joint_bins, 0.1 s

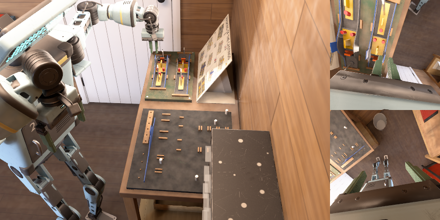R joints 138 33 -84 89 -58 114 -115, 396 -171 491, 0 0 -100, 0 -100 0, 110. L joints 106 121 -96 100 -93 88 -88, 156 687 147, 0 0 -100, -93 -38 0, 16. Torso joints 500. Base. Camera 919 -540 1124, -36 61 -70, 88 47 -5

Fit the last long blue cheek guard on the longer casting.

129 128 128 128 128 129 128 255 128 127 134 141 130 133 142 37 127 128 128 128
